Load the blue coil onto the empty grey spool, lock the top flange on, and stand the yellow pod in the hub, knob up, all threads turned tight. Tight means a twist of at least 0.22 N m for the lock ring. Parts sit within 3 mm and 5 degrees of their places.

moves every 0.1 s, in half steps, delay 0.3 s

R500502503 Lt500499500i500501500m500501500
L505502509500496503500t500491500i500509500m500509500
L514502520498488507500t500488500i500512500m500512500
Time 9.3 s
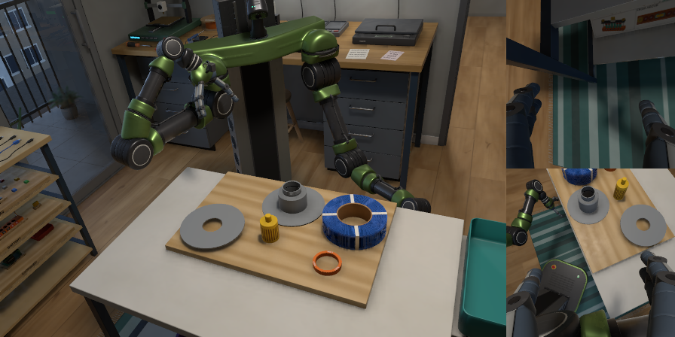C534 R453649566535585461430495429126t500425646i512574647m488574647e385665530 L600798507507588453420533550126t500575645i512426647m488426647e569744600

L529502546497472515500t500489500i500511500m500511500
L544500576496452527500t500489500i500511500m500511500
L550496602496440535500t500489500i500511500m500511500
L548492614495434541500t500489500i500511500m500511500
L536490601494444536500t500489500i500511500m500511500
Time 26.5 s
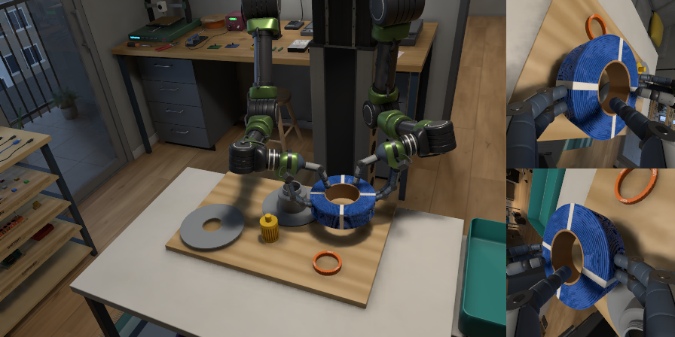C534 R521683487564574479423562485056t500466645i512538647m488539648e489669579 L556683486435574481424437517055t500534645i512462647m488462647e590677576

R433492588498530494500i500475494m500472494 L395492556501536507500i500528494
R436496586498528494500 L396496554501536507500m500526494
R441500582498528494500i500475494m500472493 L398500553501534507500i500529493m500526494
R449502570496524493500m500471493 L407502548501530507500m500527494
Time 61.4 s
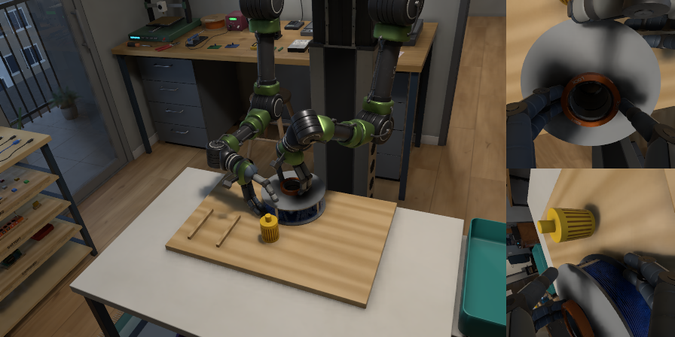C534 R487702497550567445450574545087t500447646i512552647m488551646e492677611 L508695509500600500430500571070t500544645i512458646m488457647e578676551

L498502501500366500500t500503500m500497500
L499502498498364501500
L499502498498370501500t500495500i500504500m500505500
L499500498497408503500
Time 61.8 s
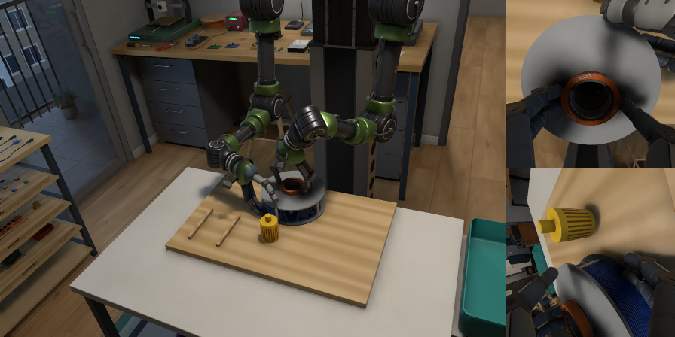C534 R487702497550567445450574545088t500447646i512552647m488551646e492677611 L508694510501600500405501530076t500548645i512454647m488454647e583677556

L497500500498458501500t500494500i500505500m500505500
L498502501500526500500t500501500i500505500m500504500
Rm500534491 L500502503500582500500t500496500i500502500m500503500
L501502502500618500500t500492500i500505500m500505500
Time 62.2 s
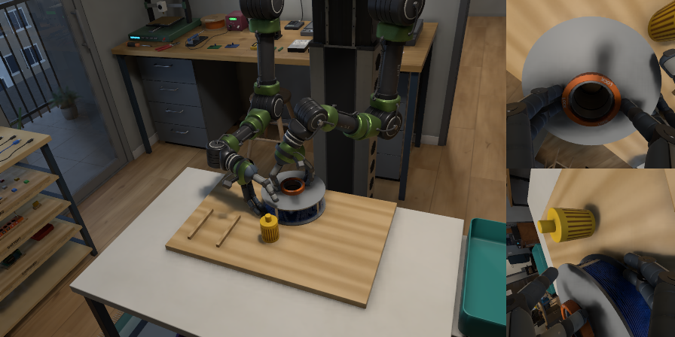C534 R487702497550567445450574545087t500447646i512552647m488551646e492677611 L508694509500600500406500465072t500545645i512456647m488457647e587678561

L500502500501634502500t500488499i500507499m500507499
L500502500501638502500
L500502500501630502500t500491500i500506500m500505500
L498500501501594502500t500498500i500502500m500502500
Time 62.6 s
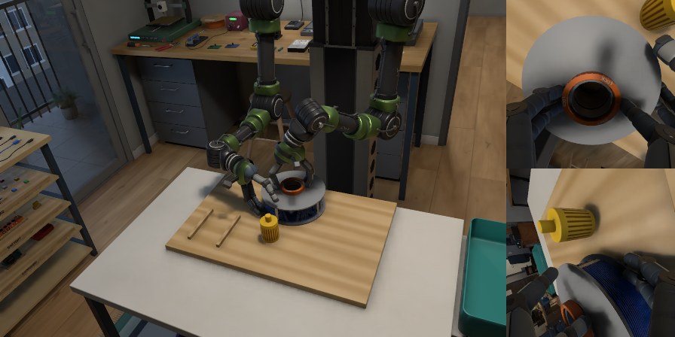C534 R487702497550567445450574545088t500447646i512552647m488551646e492677611 L508694510501600500400501498070t500545645i512457647m488458647e585677559

L498502501501542502500t500502500i500499500m500499500
L498502501500474500500t500503500i500498500m500498500
Rm500534492 L500502500500418500500t500504500i500497500m500497500
L500502500500380500500
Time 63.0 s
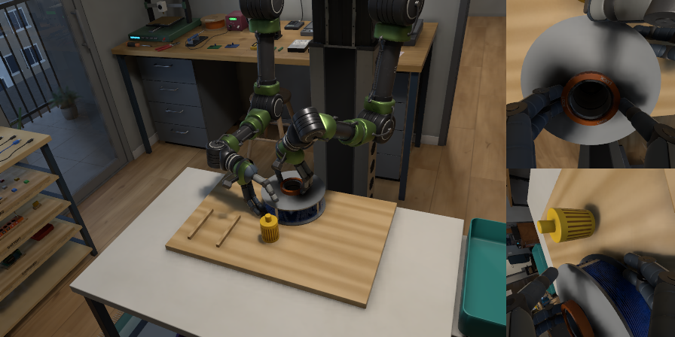C534 R487702497550567445450574545087t500447646i512552647m488551646e492677611 L508695510500600500427500568070t500544645i512457647m488458647e578676551

L500502500500366500500t500501500
L499502498498364501500m500498500
L497502500498372501500t500495500i500504500m500504500
L497500500497408503500i500505500m500505500
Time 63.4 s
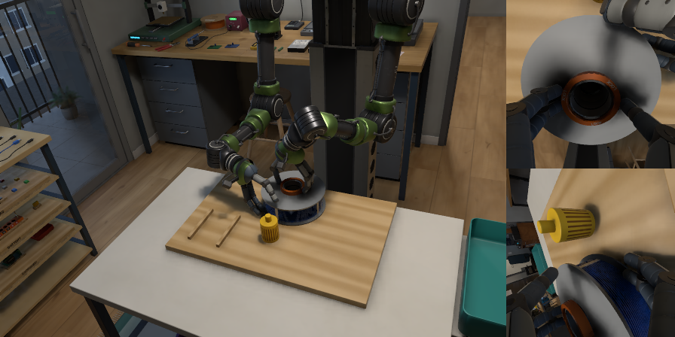C534 R487702497550567445450574545087t500447646i512552647m488551646e492677611 L508695510501600500408501540076t500548645i512454647m488455646e582677555

L498500501498458501500t500495500i500505500m500505500
L500502500498526501500t500499500i500501500m500501500
L500502503500582500500t500496500i500503500m500503500
L500502503500618500500t500492500i500506500m500506500
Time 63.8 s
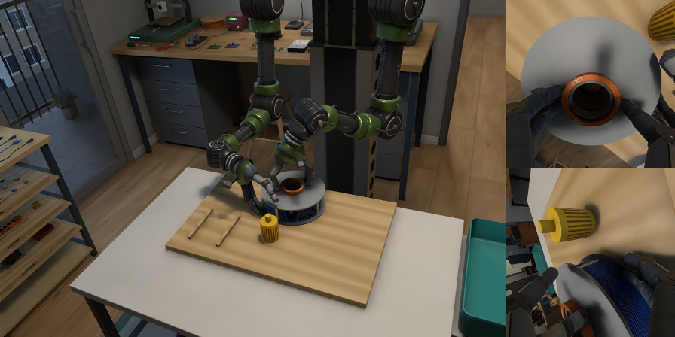C534 R487702497550567445450574545087t500447646i512552647m488551646e492677611 L508694509500600500406500465071t500545645i512457647m488457647e587678561

L498502501500634500500t500488499i500508499m500508499
L498502501501638502500
L498502501501630502500t500491500i500506500m500506500
L500502500501594502500t500498500i500502500m500502500
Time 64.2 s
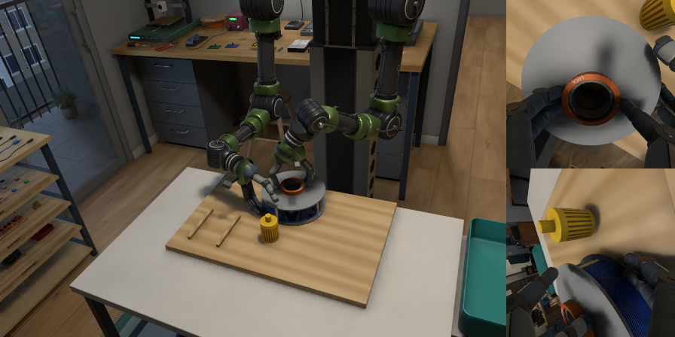C534 R487702497550567445450574545087t500447646i512552647m488551646e492677611 L508695510501600500400501508070t500545645i512458647m488458647e584677557

L500502500500542500500t500502500i500499500m500499500
L500502500500474500500t500503500i500498500m500498500
L498502501502416499500t500504500i500497500m500497500
L498502501500380500500
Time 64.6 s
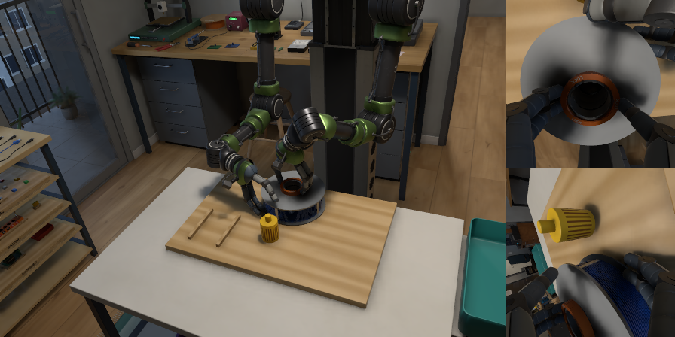C534 R487702497550567445450574545087t500447646i512552647m488551646e492677611 L508695510500600500427500568070t500544645i512457647m488457647e578676551

L500502500500366500500
L500502500498364501500m500498500
L500502500498372501500t500495500i500504500m500504500
L497500500497408503500i500505500m500505500
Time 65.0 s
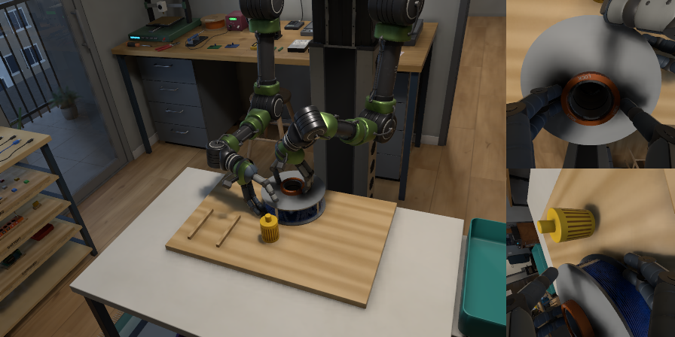C534 R487702497550567445450574545087t500447646i512552647m488551646e492677611 L508695510501600500405501530077t500548645i512454647m488455647e583677557

L497500500498458501500t500499500i500505500
L500502500498526501500t500499500i500501500m500501500
L500502503500582500500t500496500i500502500m500504500
L498502501500618500500t500491500i500505500m500506500
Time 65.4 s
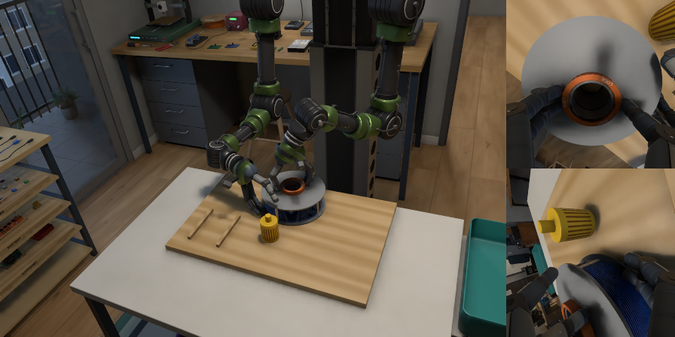C534 R487702497550567445450574545087t500447646i512552647m488551646e492677611 L508695509500600500406500465072t500546645i512457647m488457647e587678561

L498502501500634500500t500488499i500508499m500508499
L500502500501638502500
L500502500501632502500t500489499i500509499m500509499
L500500500501594502500
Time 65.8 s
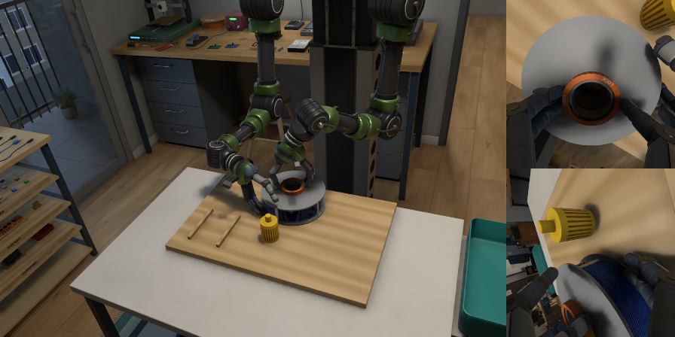C534 R487702497550567445450574545087t500447646i512552647m488551646e492677611 L508695510501600500400501507070t500545645i512458647m488458647e584677557

hold
hold
L498500501500504500500
hold
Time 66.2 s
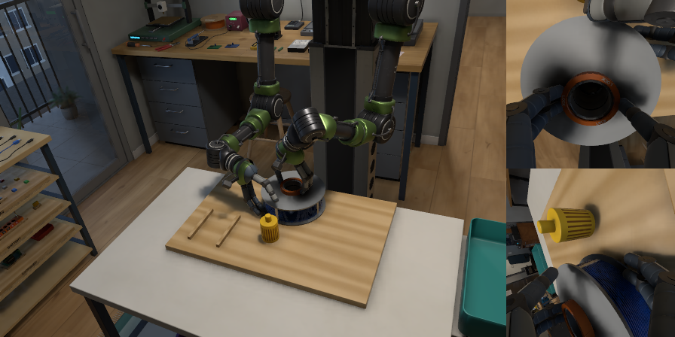C534 R487702497550567445450574545087t500447646i512552647m488551646e492677611 L508695510500600500424500565069t500544645i512458647m488458646e579676552

Rm500534491
hold
hold
hold
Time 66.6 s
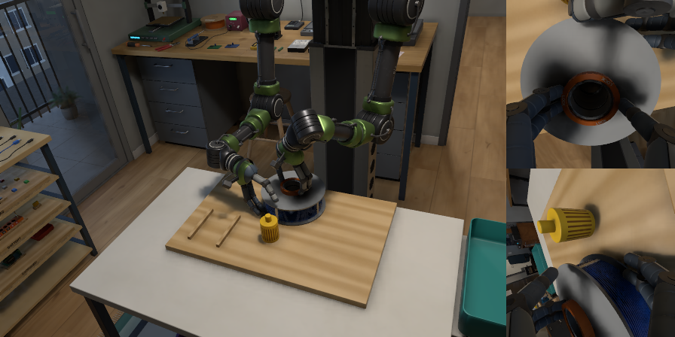C534 R487702497550567445450574545087t500447646i512552647m488551646e492677611 L508695510500600500429500571069t500544645i512458646m488458646e578676551

L497500503
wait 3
Lt500495500i500505500m500505500
L498500501502492499500t500501500i500501500m500501500
L498502501502456499500t500502500i500499500m500499500
L498502501502414499500t500503500i500498500m500498500
L498502501500382500500t500504500i500497500m500497500
L500502500498368501500t500503500i500497500
L500502500498362501500
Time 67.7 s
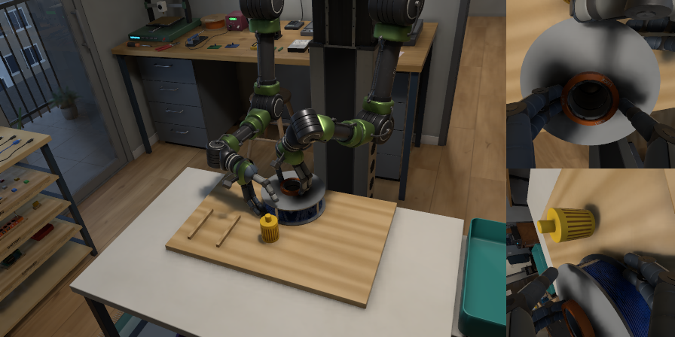C534 R487702497550567445450574545087t500447646i512552647m488551646e492677611 L508695510500600500425500566072t500545645i512456647m488456646e578676551

L500502500498370501500t500495500i500504500m500505500
L497502500498408501500i500505500
L497502500498458501500t500495500i500505500m500505500
L500502500498526501500t500499500i500501500m500501500
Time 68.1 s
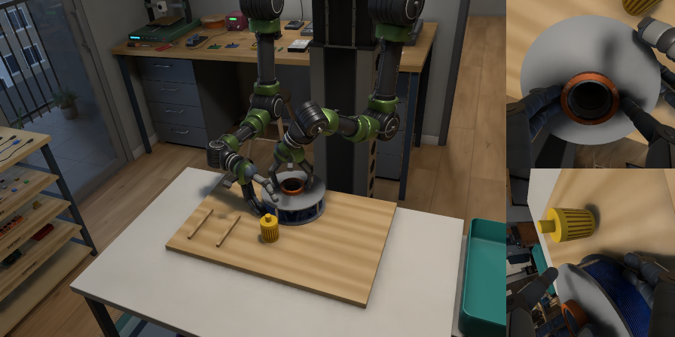C534 R487702497550567445450574545087t500447646i512552647m488551646e492677611 L508695510501600501400501492078t500548645i512453647m488453646e586678559

L501502502500582500500t500496500i500504500m500504500
L501502502500618500500t500492500i500507500m500507500
L498502501501634502500t500489499i500508499m500508499
L498502501501638502500
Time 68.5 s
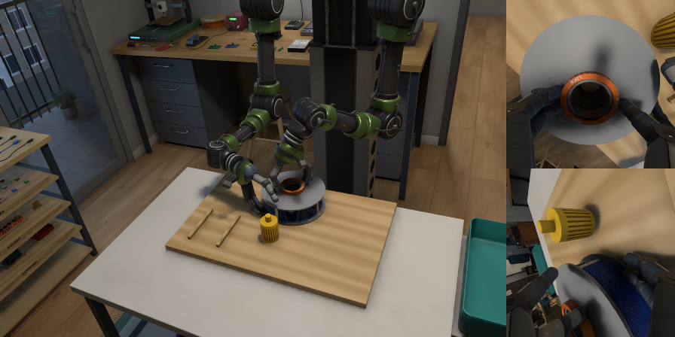C534 R487702497550567445450574545087t500447646i512552647m488551646e492677611 L507695510500600500404500473071t500545645i512456647m488457647e587678560

L498502501501630502500t500491500i500506500m500506500
L498502501501594502500t500498500i500502500m500502500
L497502500501544502500t500502500i500500501m500499500
L499502498500474500500t500503500i500499500m500498500
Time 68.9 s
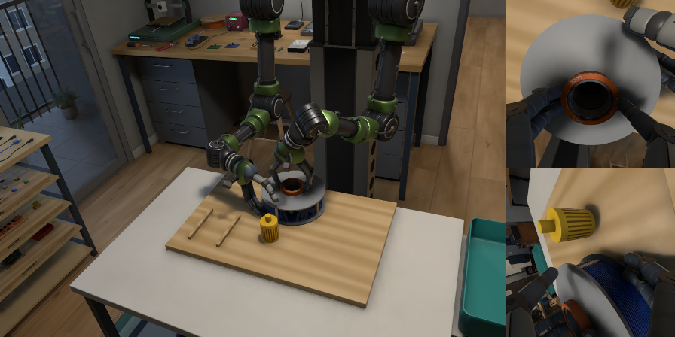C534 R487702497550567445450574545087t500447646i512552647m488551646e492677611 L508695510501600500407500537069t500543645i512457646m488458646e582677555

L499502498500416500500t500504500i500497500m500497500
L500502500500380500500
L500502503500366500500t500502500i500498500
L500502500498364501500m500499500
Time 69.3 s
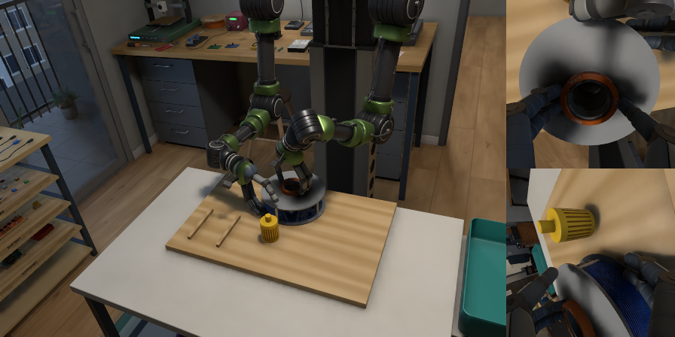C534 R487702497550567445450574545087t500447646i512552647m488551646e492677611 L507695510500600500422500562073t500545645i512455647m488455646e580676552

L497502500498372501500t500496500i500504500m500504500
L497500500497408503500t500495500i500505500m500505500
L497500500498458501500t500495500m500505500
L501502502500526500500t500499500i500501500m500501500
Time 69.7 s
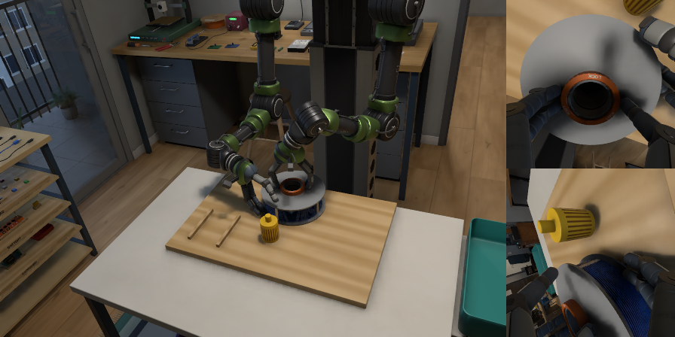C534 R487702497550567445450574545087t500447646i512552647m488551646e492677611 L508695510501600501400501501077t500548645i512453647m488454646e585677558

L500504503500582500500t500496500i500503500m500503500
L500502503500618500500t500492500i500506500m500506500
L498502501500634500500t500489499i500508500m500508500
L500502500501638502500
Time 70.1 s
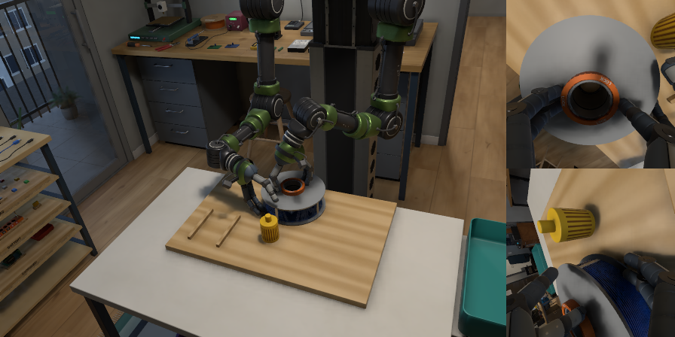C534 R487702497550567445450574545087t500447646i512552647m488551646e492677611 L507695510500600500404500473071t500545645i512456647m488457647e587678560

L500502500501630502500t500492499i500507499m500506499
L500502500501594502500t500498500i500502500m500502500
L498502501501542502500t500502500i500499500m500499500
L498502501500474500500t500503500i500498500m500498500
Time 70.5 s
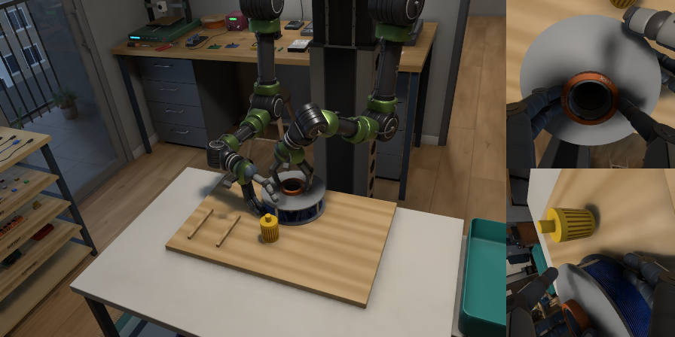C534 R487702497550567445450574545087t500447646i512552647m488551646e492677611 L508695510501600500407501537069t500543645i512456647m488457647e582677555

L498502501500418500500t500504500i500497500m500497500
L500502500500382500500
L500502500500366500500i500499500m500498500
L499502498498362501500
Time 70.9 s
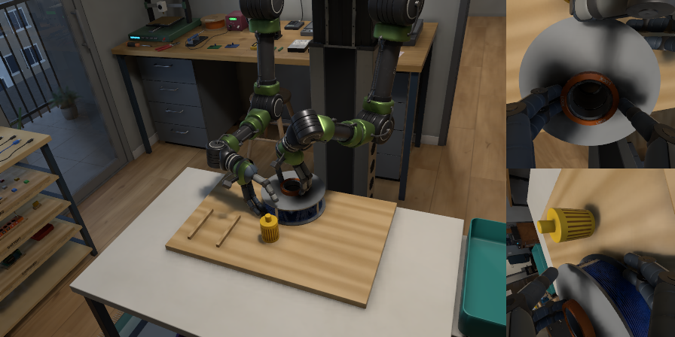C534 R487702497550567445450574545087t500447646i512552647m488551646e492677611 L507695510500600500422500562073t500545645i512454647m488455647e580676553

L497502500498370501500t500495500i500504500m500504500
L497500500497408503500i500505500m500505500
L497500500500458503500t500495500m500505500
L500502500500526500500t500501500i500500499m500501500
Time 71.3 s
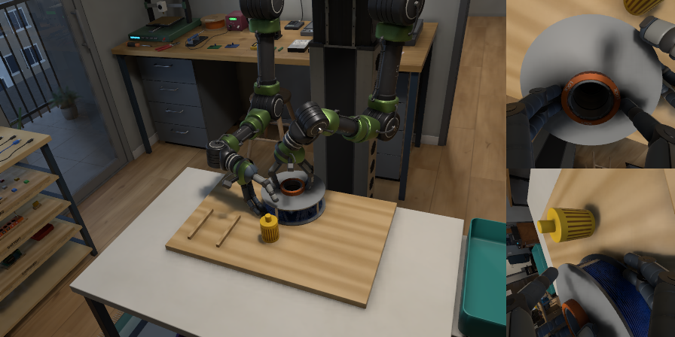C534 R487702497550567445450574545087t500447646i512552647m488551646e492677611 L508695510501600501400501501077t500548645i512453647m488454647e585677558

L501502502500582500500t500496500i500503500m500503500
L501502502500620500500t500492500i500506500m500506500
L498502501500634500500t500488499i500508500m500508500
L498502501501638502500
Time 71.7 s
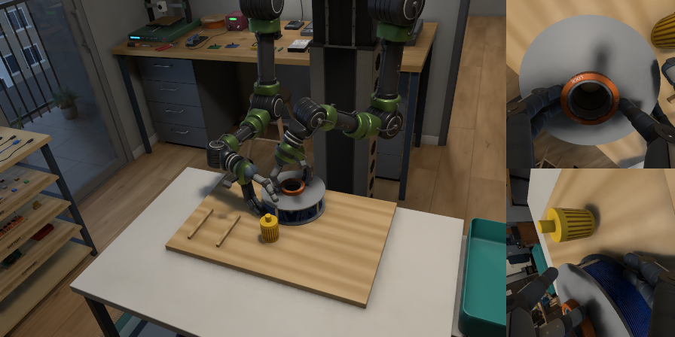C534 R487702497550567445450574545087t500447646i512552647m488551646e492677611 L507695510500600501406500467072t500545645i512456647m488456647e587678560

L498502501501630502500t500488499i500508500m500508500
Rm500534492 L498500501501594502500t500489499m500509499
Li500509499
L500500500501518502500t500490499
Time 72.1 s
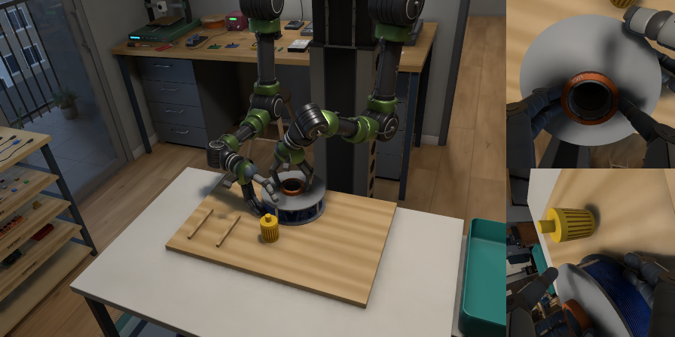C534 R487702497550567445450574545087t500447646i512552647m488551646e492677611 L508695510501600500407501537069t500543645i512457647m488457647e582677555

hold
hold
hold
L497502500500498500500t500495500i500504500m500505500
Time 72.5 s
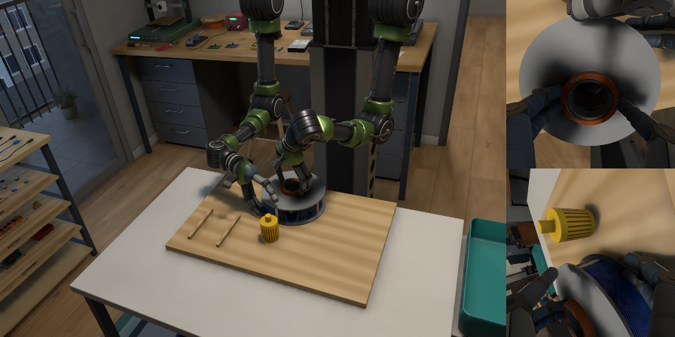C534 R487702497550567445450574545087t500447646i512552647m488551646e492677611 L508695510500600500430500571069t500543645i512457647m488457647e578676551

L499502498500492500500t500499500i500500501m500500501
L499502498500460500500t500501500i500498500m500498500
L499504498500426500500t500503500i500497500m500497500
Rm500534491 L500504500500398500500t500503500i500497500m500497500
L501504502500388500500i500498500m500498500
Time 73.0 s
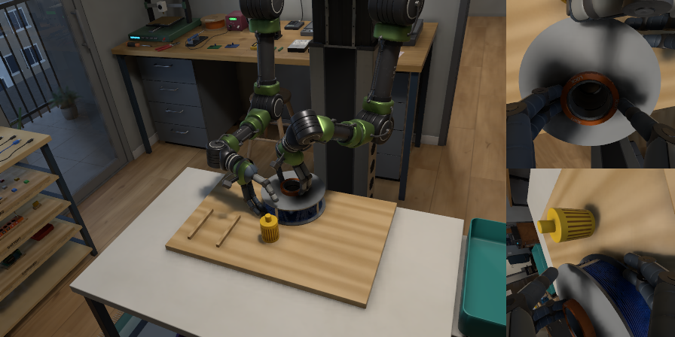C534 R487702497550567445450574545087t500447646i512552647m488551646e492677611 L507695510500600500428500570071t500544645i512456647m488456647e578676551

L500502500498384501500t500502500
L500502500498390501500t500496500i500504500m500504500
L498502501498422501500t500495500
L498502501498464501500t500495500i500505500m500504500
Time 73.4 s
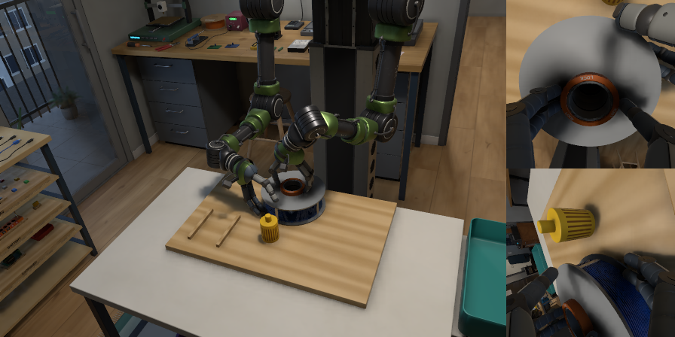C534 R487702497550567445450574545087t500447646i512552647m488551646e492677611 L508695510501600501404500529076t500547645i512453647m488453647e583677556

L498502501500524500500t500501500i500505500m500505500
L500502500500570500500t500499500i500501500m500501500
L500502500500602500500t500495500i500503500m500503500
L500502500500614500500t500490499i500506499m500505499
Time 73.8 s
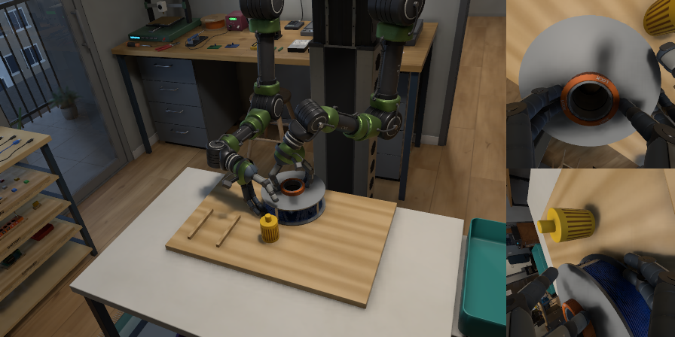C534 R487702497550567445450574545087t500447646i512552647m488551646e492677611 L507695509500600500402500480071t500544645i512456647m488456647e587678560

L498502501500616500500t500488499i500507499m500507499
L498502501500612500500t500492500i500505500m500505500
L500500500501580502500t500498500i500502500m500501500
L500500500501536502500t500502500i500499500m500499500
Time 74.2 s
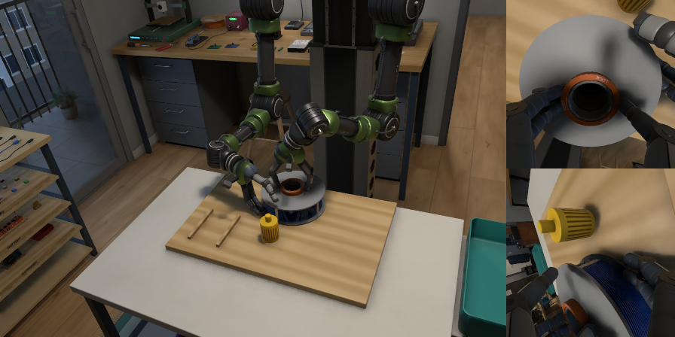C534 R487702497550567445450574545087t500447646i512552647m488551646e492677611 L508695510500600500404500526070t500544645i512457647m488457647e583677556

L500502500502476499500t500503500i500498500m500498500
L500502500502430499500t500504500i500497500m500497500
L500502500500400500500
L500502500500388500500
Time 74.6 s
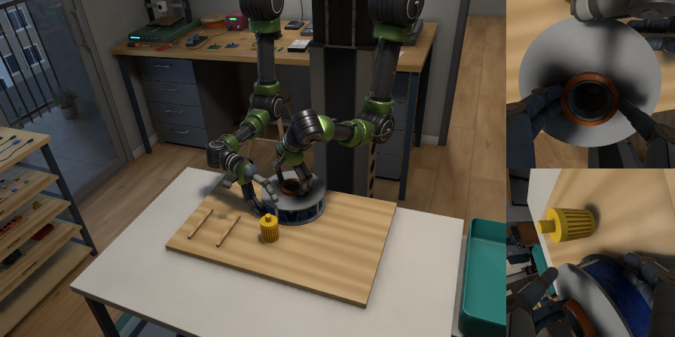C534 R487702497550567445450574545087t500447646i512552647m488551646e492677611 L508695510500600500428500569072t500545645i512456647m488456647e578676551

L498502501498384501500
L497502500498390501500t500496500i500504500m500504500
Rm500535491 L498502501498420501500t500495500i500505500m500505500
L500502500498464501500t500495500
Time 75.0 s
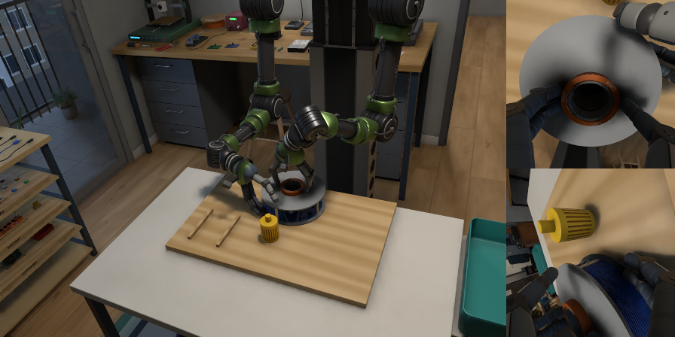C534 R487702497550567445450574545087t500447646i512552647m488551646e492677611 L508695509501600501402501521077t500548645i512453647m488454647e584677557

L500502500500522500500t500499500i500500499m500505500
L498502501500570500500t500496500i500502500m500502500
L498502501500602500500t500492500i500506500m500505500
L500502500500614500500t500489499i500509500m500507499
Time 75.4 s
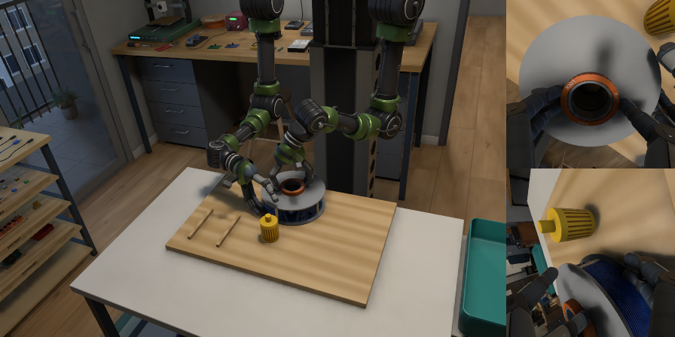C534 R487702497550567445450574545087t500447646i512552647m488551646e492677611 L507695509500600500402500480071t500545645i512456647m488457647e587678560

L500502500500618500500
L500502500501610502500t500492500i500507500m500506500
L500502500501580502500t500497500i500502500m500502500
L500502500501536502500t500501500i500499500m500499500
